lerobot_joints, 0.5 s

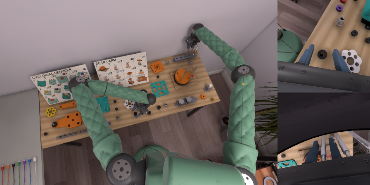R joints 91 16 -117 45 110 -71 6, 1058 -191 182, 0 0 -100, 33 -94 0, 28. L joints 80 40 -120 122 -97 98 31, 460 236 69, -37 53 -77, 83 57 0, 52. Torso joints 789. Base. Camera 170 178 1329, 35 3 -94, 8 -100 0
{"right_j1.pos": 90.7, "right_j2.pos": 16.5, "right_j3.pos": -117.2, "right_j4.pos": 45.3, "right_j5.pos": 109.7, "right_j6.pos": -71.0, "right_j7.pos": 6.0, "right_grip.pos": 26, "left_j1.pos": 79.9, "left_j2.pos": 40.5, "left_j3.pos": -119.8, "left_j4.pos": 122.0, "left_j5.pos": -96.9, "left_j6.pos": 98.5, "left_j7.pos": 31.3, "left_grip.pos": 47, "t1.pos": 788.7, "forward.pos": 0.0, "left.pos": 0.0, "turn_left.pos": 0.0}

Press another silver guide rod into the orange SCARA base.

{"right_j1.pos": 90.6, "right_j2.pos": 16.4, "right_j3.pos": -117.2, "right_j4.pos": 45.2, "right_j5.pos": 109.7, "right_j6.pos": -71.1, "right_j7.pos": 6.0, "right_grip.pos": 0, "left_j1.pos": 79.9, "left_j2.pos": 40.5, "left_j3.pos": -119.8, "left_j4.pos": 122.0, "left_j5.pos": -96.9, "left_j6.pos": 98.5, "left_j7.pos": 31.3, "left_grip.pos": 47, "t1.pos": 788.6, "forward.pos": 0.0, "left.pos": 0.1, "turn_left.pos": 0.0}
